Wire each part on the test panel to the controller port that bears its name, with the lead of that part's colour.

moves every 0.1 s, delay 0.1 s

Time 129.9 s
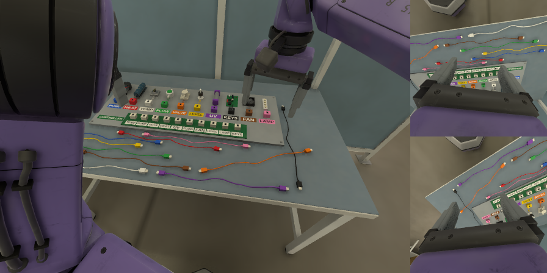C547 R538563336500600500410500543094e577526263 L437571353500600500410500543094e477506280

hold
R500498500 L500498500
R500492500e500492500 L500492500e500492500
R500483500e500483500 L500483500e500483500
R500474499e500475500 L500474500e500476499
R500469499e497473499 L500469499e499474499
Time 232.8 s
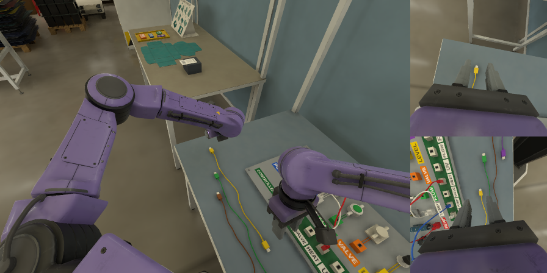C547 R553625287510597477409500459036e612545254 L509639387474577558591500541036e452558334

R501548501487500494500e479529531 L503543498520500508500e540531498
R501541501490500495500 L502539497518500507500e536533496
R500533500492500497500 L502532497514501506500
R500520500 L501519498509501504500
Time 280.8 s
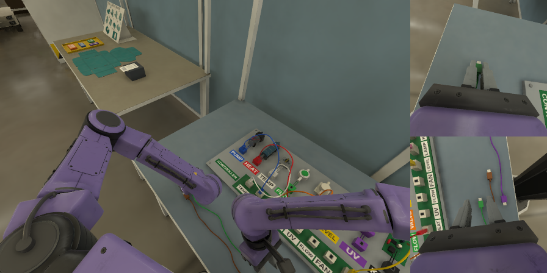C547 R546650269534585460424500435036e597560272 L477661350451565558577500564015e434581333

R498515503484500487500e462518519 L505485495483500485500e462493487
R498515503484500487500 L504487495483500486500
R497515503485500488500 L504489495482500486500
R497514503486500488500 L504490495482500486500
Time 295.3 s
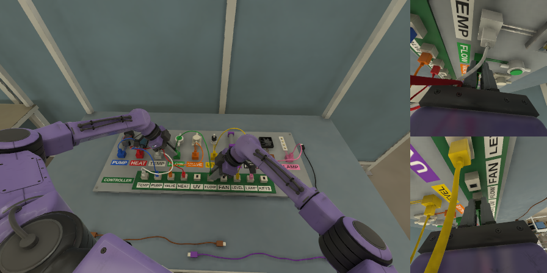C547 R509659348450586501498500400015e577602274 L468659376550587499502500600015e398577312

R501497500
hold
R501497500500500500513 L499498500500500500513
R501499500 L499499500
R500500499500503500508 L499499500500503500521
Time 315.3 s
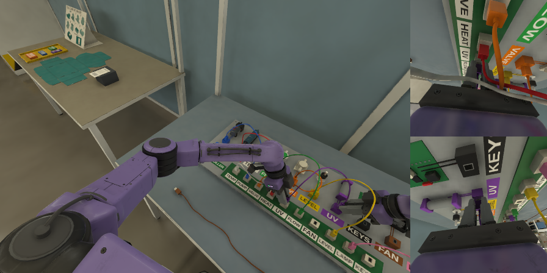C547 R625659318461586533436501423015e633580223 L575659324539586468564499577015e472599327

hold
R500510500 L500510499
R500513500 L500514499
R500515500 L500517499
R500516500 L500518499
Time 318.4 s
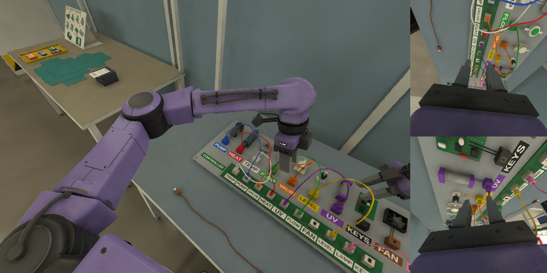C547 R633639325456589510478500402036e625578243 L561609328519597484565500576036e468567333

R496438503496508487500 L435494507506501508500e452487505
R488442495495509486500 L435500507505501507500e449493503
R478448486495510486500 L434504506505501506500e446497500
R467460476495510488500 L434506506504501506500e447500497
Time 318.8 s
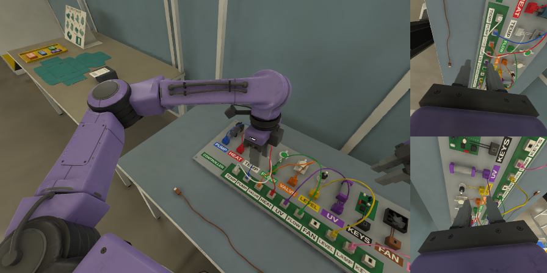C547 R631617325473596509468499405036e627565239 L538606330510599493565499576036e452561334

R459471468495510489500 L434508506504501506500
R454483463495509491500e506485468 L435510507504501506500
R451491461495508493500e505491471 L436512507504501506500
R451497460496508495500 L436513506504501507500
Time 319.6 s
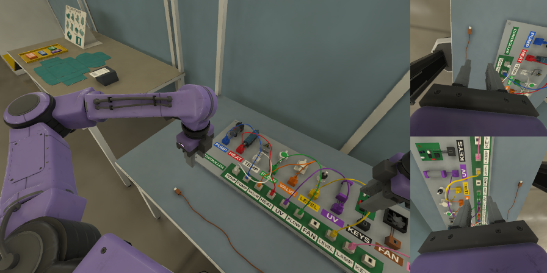C547 R600607299495600503448500414036e631553219 L492613334494600506567500574036e414563325

R450510459496506497500 L450529503512500515500e478513485
R451511459496506497500 L466531502514500517500
R451512459496506496500e497491504 L481532500515500517500
R451514460495506496500e494487514 L493532498515501517500
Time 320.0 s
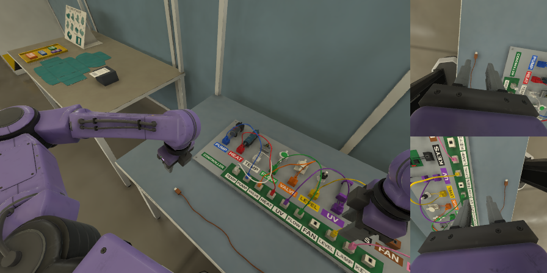C547 R582610284501600500442500419036e631550216 L476623335477595521567500574036e405568319

R451518463494507495500e490482526 L499532498515500516500
R453526470492507492500e482477546 L501534498515500516500
R456534475490507489500e472477564 L501536498515500516500
R464543474488504487500e466485572 L501538498515501516500
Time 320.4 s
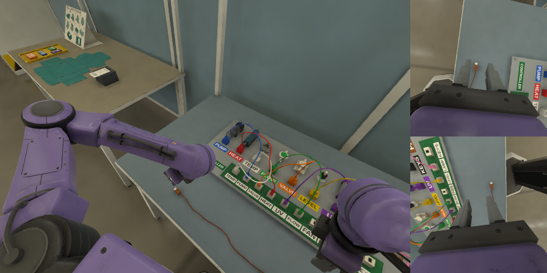C547 R565617271510599492435501424036e627544224 L475635335458583537567500574036e416569327

R473549472487502487500e463497571 L502540498515501516500e567501520
R484554478487500488500e463511567 L502542498515500516500
R492556488488500488500e464523562 L502541497514500515500e576507509
R497551496490500490500 L502537497512500513500
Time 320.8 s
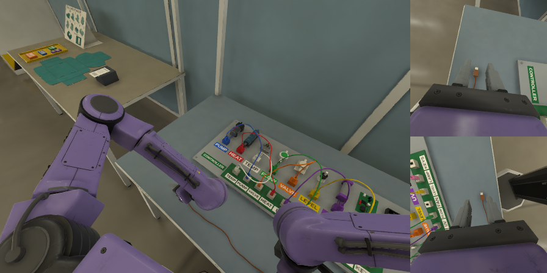C547 R557635263526594477433501426036e614541249 L476650334442563551567501574036e439570334

R498542500492500492500 L502530499510500510500e556511497
R499525500 L501518499506500506500
R499511499 L500508499
R500503499500500500500
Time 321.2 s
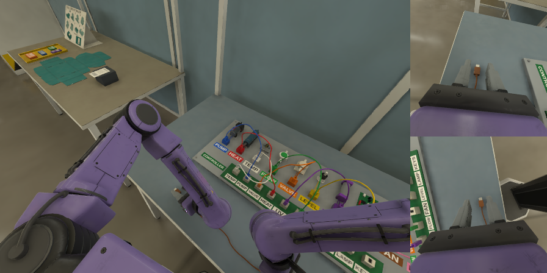C547 R556649262535588468433500426036e603550264 L476660333435550558567500574036e460575334

L500500499
hold
hold
hold
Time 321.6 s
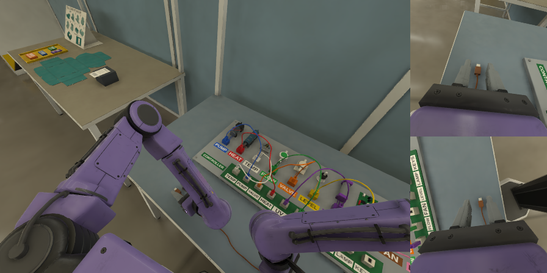C547 R556649262535588468433500426036e603551265 L476661333435550558567500574036e461575334

hold
L498507503500500500490
L496515506
L496519506
L497516504
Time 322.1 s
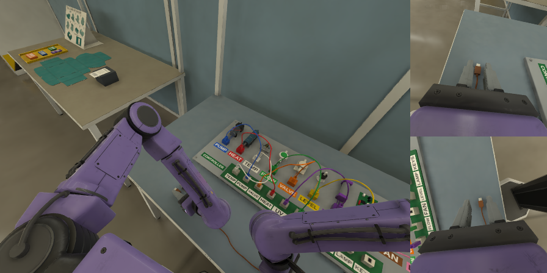C547 R556649262535588469433500426036e603551265 L476663334435550558567500575026e460577335

L499511502500500499500e497512499
L499508500e495508500
L500504500e497505500
hold
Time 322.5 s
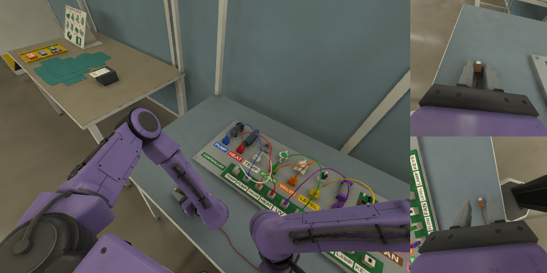C547 R556649262535588469433500426036e603551265 L475667335435550558567500575026e459581334

hold
L500501500500500500474
hold
hold
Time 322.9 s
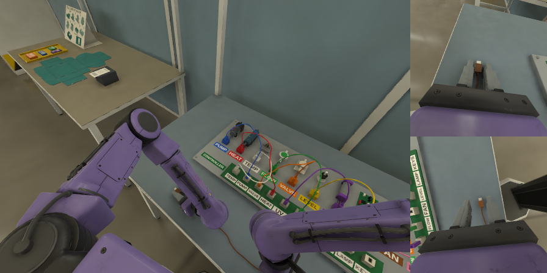C547 R556649262535588469433500426036e603551265 L475667335435550558567500575025e459581334

hold
L501498499498500497500
L503491497494500493500
R499502501498500498500 L505484496490500489500
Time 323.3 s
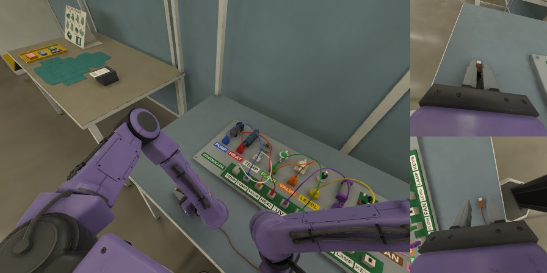C547 R556649262535588469433500426036e603551265 L475667335436552557567500575015e459581334

R498505501495500494500 L506478495487500486500e451486502
R498509501491499490500 L506478494485500484500e446489498
R497512502488499487500 L506481495485500483500e444494494
R497514503486500486500 L505484495485500484500
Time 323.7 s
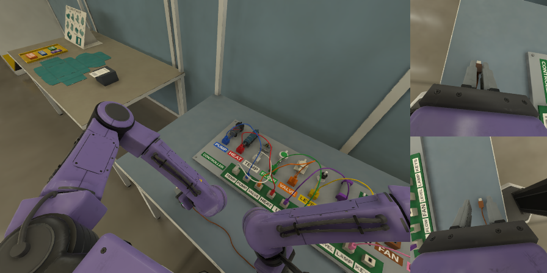C547 R556651263542583463433500426036e598552269 L477660333448571547567500575015e443576335

R497515503486500485500 L505486496485500484500
R498515502486500485500 L505488496485500484500
R497515502487500485500e460525517 L505489496485500483500
R497513502488500487500 L505490496485500483500
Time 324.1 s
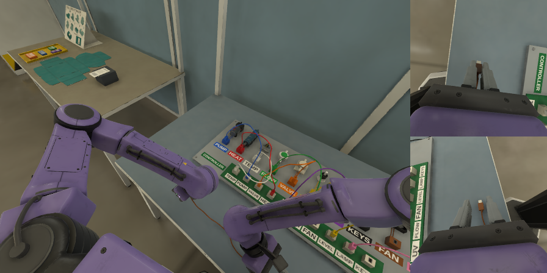C547 R555656264556565449433500426036e582558278 L479655332464588532567500575015e425575331

R497511502490499489500 L504491496484500483500
R499508501493499492500e481518505 L504492496484500483500
Re494514502 L504492496485500483500
L504492496486500485500
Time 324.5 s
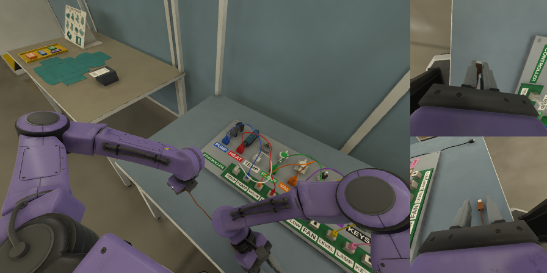C547 R554660264564551443433500425036e571567281 L481652330484598514566500575015e411574323

R500500500500500500500 L504493497488500487500
R500500500 L503495498492500491500
L502497499496500495500
hold
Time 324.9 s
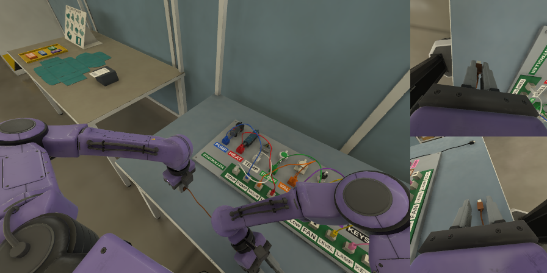C547 R554660264565550442433500425036e571569281 L482649329500600501567500575015e402574317

hold
L500500500
hold
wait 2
R504507497500497500490e503509500
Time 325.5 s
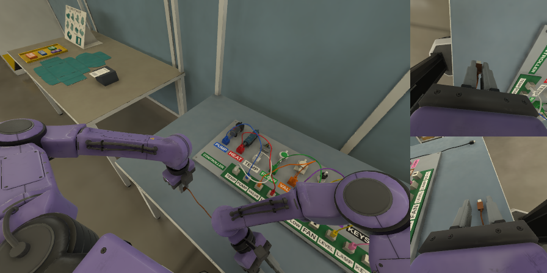C547 R554660264565550442433500425036e571569281 L482649329500600500567500575015e402574316

R507515494500494500500e506519499
R507518493500494500500e506521499
R505516494500496500500e504516499
R503511497e502511499
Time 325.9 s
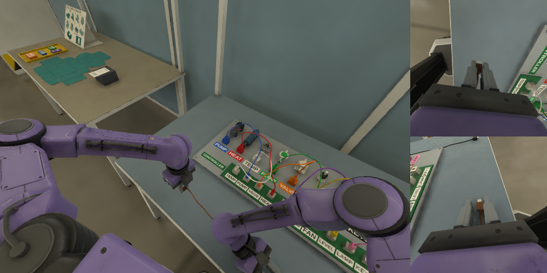C547 R556665263568550446438500422026e573573281 L482649329500600500567500575015e401574316

R501508499
hold
R500502500
hold
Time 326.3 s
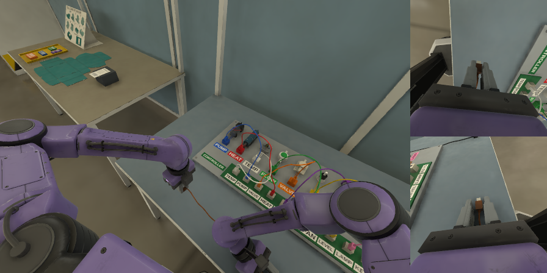C547 R557668262568550447439500421026e573577281 L482650329500600500567500575015e402574316

R500501500500500500474
hold
hold
hold
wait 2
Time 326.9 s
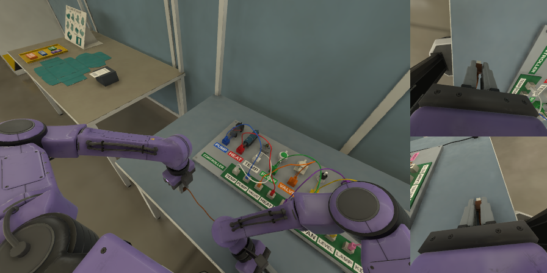C547 R557668262569549447439500421015e573577281 L482650329500600500567500575015e402574316

R498493502504500505500 L500487500e498500498
R496484504508500510500 L501474500e496497497
R493475506512500514500 L502460500
R492470506513500516500 L505454498499500499500
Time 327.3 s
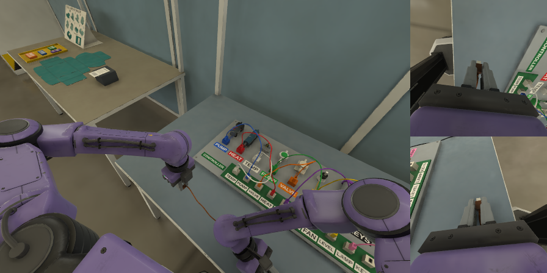C547 R556664263564558450439500421015e576574280 L482643329500600500567500575015e401573315

R492468507513500517500 L513453496498499498500
R494466507513500518500e544470478 L522456493497497497500
R500465508513499518500e549472471 L532460490496496496500
R507463509513499518500e553475463 L538464488496496494500
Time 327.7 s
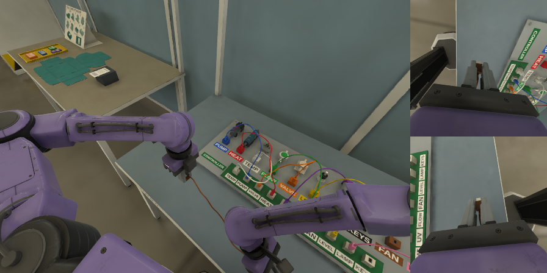C547 R553652266550578462439500421015e590561275 L488627328503600498565499576015e402569316

R517460510513499518500e557477451 L542468487495496493500
R524456511512498517500e560481440 L543471486495495493500
R532455511512498517500 L544473486495495493500
R538456512510497516500 L546475485495495493500e531490516
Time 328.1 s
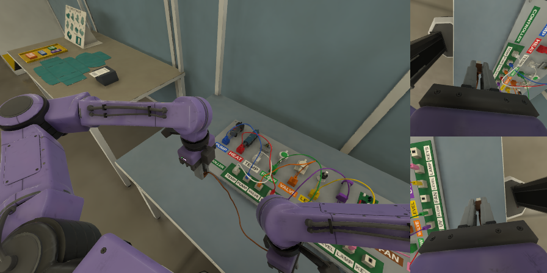C547 R559637270530592476441499419015e611553259 L502615323511599493560499580015e411563323

R543457511509497514500 L547477485495495492500
R546459511508496513500 L548479485495495492500
R548461511507496512500 L548481485496495492500
R549463511507496512500 L549484485496495493500
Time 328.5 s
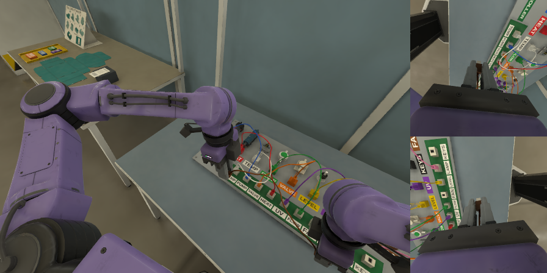C547 R574622274513599489445498417015e628552230 L519607318521597488555498584015e423559328

R551465512507497512500 L550487485496495493500e539494509
R553468512507497512500 L551489485496496493500e539498508
R554472513507497512500 L551492485496496493500e540499506
R555475513507496512500 L550495485496496493500e540499504
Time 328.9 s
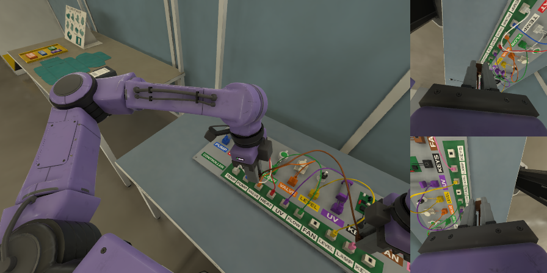C547 R592609279497600498449497414015e633558208 L538602313529594485550499587015e437556332

R557480514507496512500 L550498485496496493500e540503503
R558484514507496511500 L551502484496496494500e541504501
R560490515507497511500 L550507485497496494500e541506499
R560495515507497511500 L549512485497496495500e541507497
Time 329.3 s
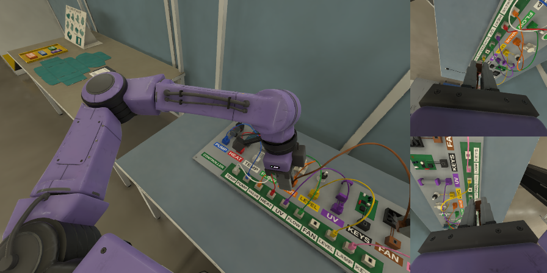C547 R613602284482598506454497411015e633562199 L556602307536591482546500589015e452556334

R560501515507497510500 L547518487498496495500e537513497
R559506515507497509500 L544525487498497495500
R558515515506498509500 L539532489498498496500
R555522515506498509500 L533538490499498497500
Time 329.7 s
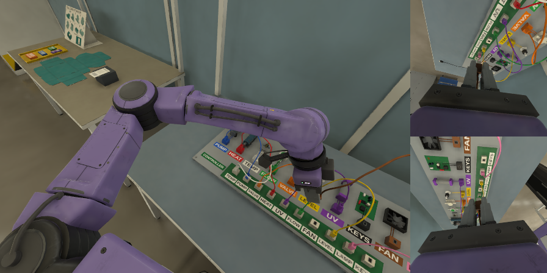C547 R635602290468594513458498409015e633563201 L573608302542589480542500591015e467560332

R550533514505498508500 L528543493499499498500e526526494
R545541513505499506500 L524546494500500498500
R537550511503500504500e501517530 L522548497500502498500
R529555510503501503500 L521548500500504498500
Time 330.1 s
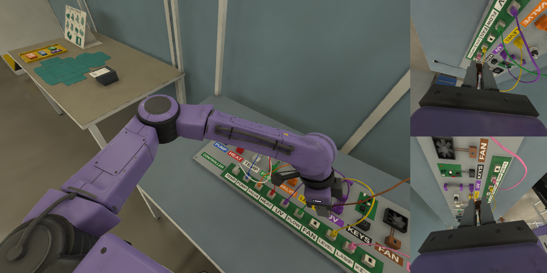C547 R653614295458589518460499408015e634565211 L584623299544587479541501591015e477568330

R521560505502504502500 L520548504500507499500
R514562501502508502500 L519547508500510499500e520536487
R503559493501513501500 L517542512500513499500e519537485
R494553487500517500500 L514537514501515499500
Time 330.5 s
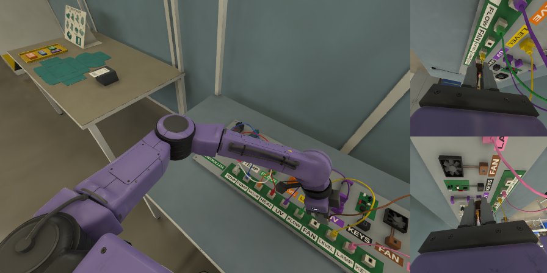C547 R660635296456587523454500411015e634572218 L591640300543587474550501587015e484579326

R488542484500518500500 L510530514501514500500
R487530486500515500500 L507523512501512500500
R491518491500510500500 L504513508
hold
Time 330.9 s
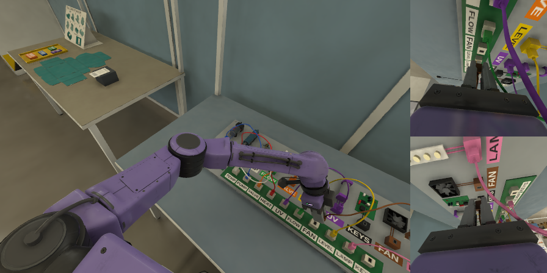C547 R657650291461587531437500422015e634576209 L595650305538587468563501577015e491589321

hold
R499500500
hold
L500500500
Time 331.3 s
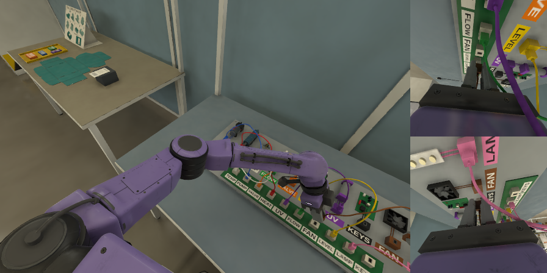C547 R657651290462587532435500424015e634576206 L596651306538587468564500577015e492589320

hold
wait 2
R499506500 L499507500
R499513500 L499513499
R499517500 L499516499
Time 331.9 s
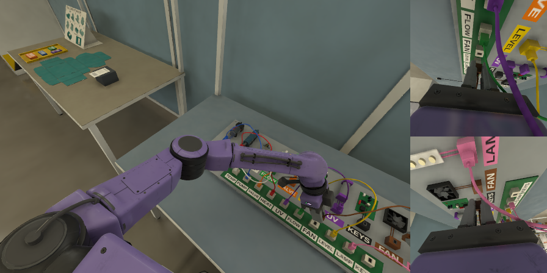C547 R656652291462587532435500424015e634576206 L596652306538587468564500577015e492590320

R499516500 L500514500
R500512500 L500511501
R499510499 L500509500
R499509500 L500509500
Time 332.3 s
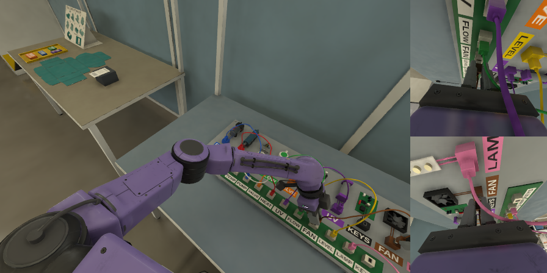C547 R656657290462587532436500424015e634577208 L595657306538587468564501577015e492592318

R499509500 L500510500
R499509500 L500509500
hold
hold
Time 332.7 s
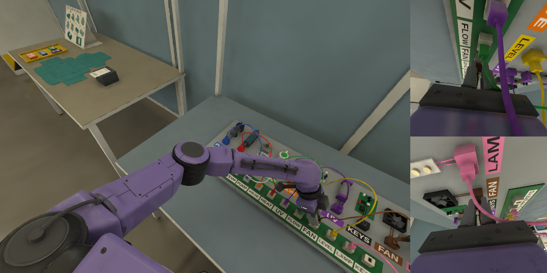C547 R657659291462586533435501424015e635578209 L596659306539586468564500577015e494593318

hold
hold
R499510500 L500509500e501507497
R499513500 L500512500
R499515500 L500514500
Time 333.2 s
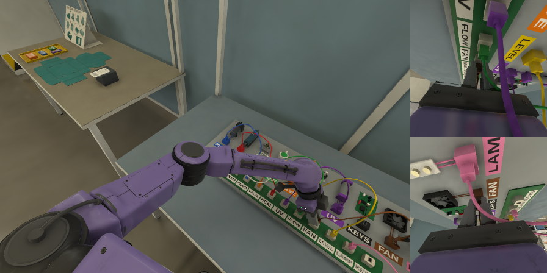C547 R657659291462586533435501424015e635578209 L596659306539586468564500577015e493594318

R499516500 L500514500
R499516500
L500513500501501502500
hold
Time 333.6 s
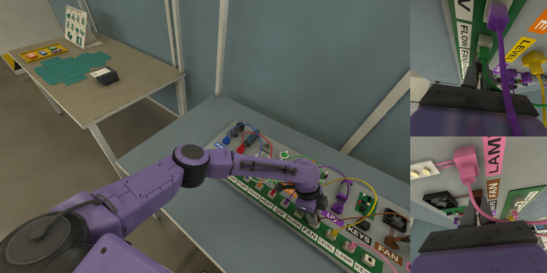C547 R658660291462586534435502424015e635579210 L597660307540586467564500577015e494595318

R499511500 L500512500
R499505500 L500506500
R499499500 L500501500
R499497500 L500499500
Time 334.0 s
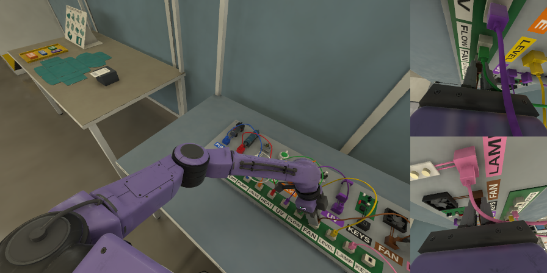C547 R657660291462586534435501424015e635579210 L597660306540586468564499577015e494595318

hold
hold
hold
hold
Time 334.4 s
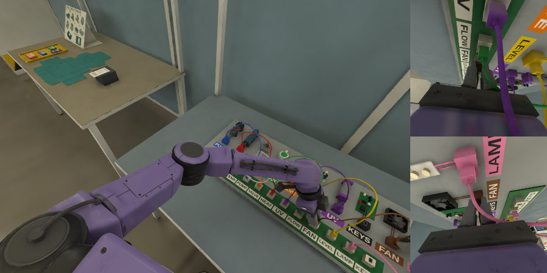C547 R656660290462587532435500424015e634578209 L595659305538587468564500576015e492594318

R499498500500500500513 L500500500500500500513
R500497499 L500501500500499500500
R504488495 L499501499500494500500
R509477492 L499500499500488500500
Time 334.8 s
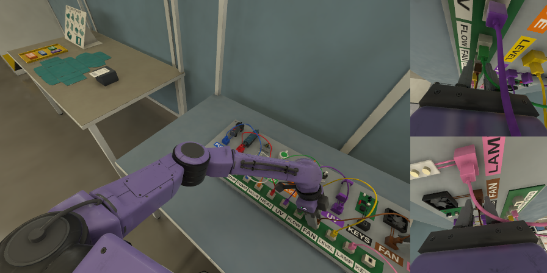C547 R656659290463587532435500424028e634578209 L596660306538587468564500577028e493594318

R512463489 L498498499500482500500
R513454489 L497496499500479499500e488490512
R510448490e499491485 L493496499500477499500e487488513
R507446493498499498500e499491488 L490494498500477500500e486483513
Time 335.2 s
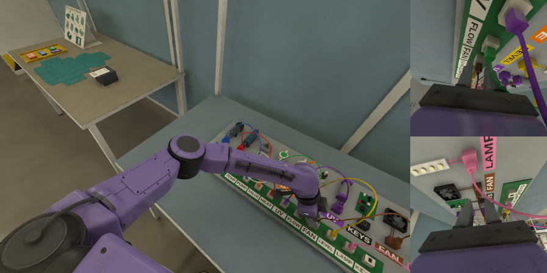C547 R661646287463587532435500424028e634575204 L595659305545587478545500589028e490591321

R504446496496499495500 L483487492500478500500e485474515
R502446499494500493500 L478477486500482501500e486470514
R499446501492500492500 L479462483501489503500
R494447502491501491500 L484449482501498506500
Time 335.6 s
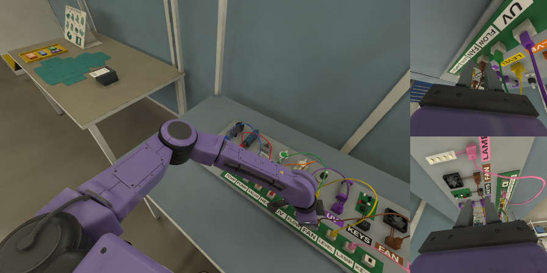C547 R662626285468591528435500424028e634571200 L589653302549587490521499598028e484583326

R484452502490503490500e500491501 L491440485502504509500e505459499
R473459500490505491500e499492495 L497437490503507512500e509461493
R462469499491508492500 L500435495504509513500e516463488
R454477498492510494500 L500434501504510514500e517464485
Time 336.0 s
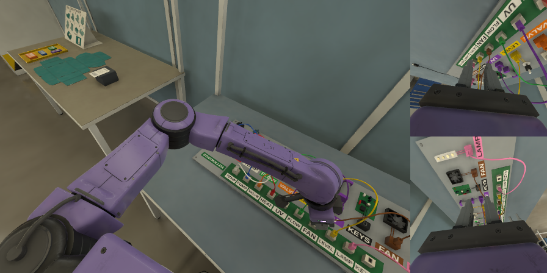C547 R656609285480596518432500426028e633567200 L586632297539592491525499597028e485568327

R449485497492511495500 L496439513505513513500e512469487
R447490497493511497500 L492447526506517513500e507478490
R445494498494512497500 L487459540506520511500
R444496498494512498500 L484470549506521509500
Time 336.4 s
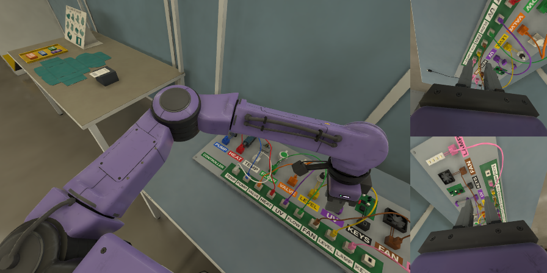C547 R638603284489599511423499437028e633565197 L584611303522597493541497591028e489557323

R443498497494512498500 L481479555506521507500
R443500497494512499500 L480485559506522506500
R443501497495512499500 L479491562506522506500e494506505
R444502497495513499500 L479495563505522505500e495509505
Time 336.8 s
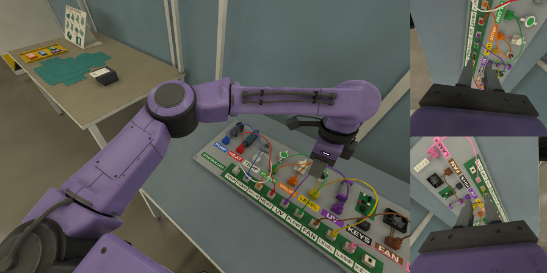C547 R618602283494600506414498449028e633563198 L577603323512599495565496576028e487555323

R444503496495513499500 L478499564505521504500e495511506
R444503496496513499500 L477501565505521503500e496512506
R443503496496512499500 L477502565505521503500
R443503496496512499500 L477503564505521503500
